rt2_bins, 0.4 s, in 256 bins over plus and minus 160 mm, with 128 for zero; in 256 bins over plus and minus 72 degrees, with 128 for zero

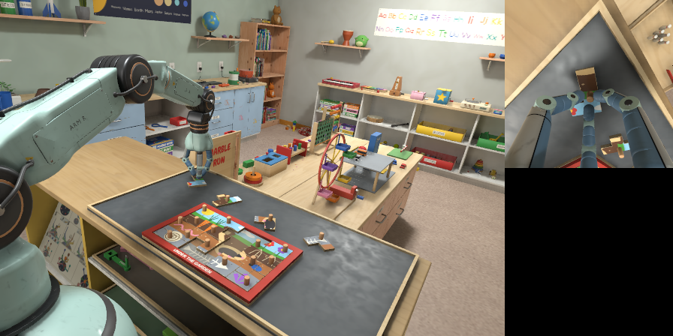R 188 -654 40, 0 0 -100, -94 -34 0, 17, tips 0 -16 146, 14 8 147, -14 8 147. Base. Camera -556 89 511, 53 -76 -39, -80 -60 8

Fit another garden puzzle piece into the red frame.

0 128 128 123 128 128 128 255 128 138 124 116 121 121 139 121 121 128 128 128
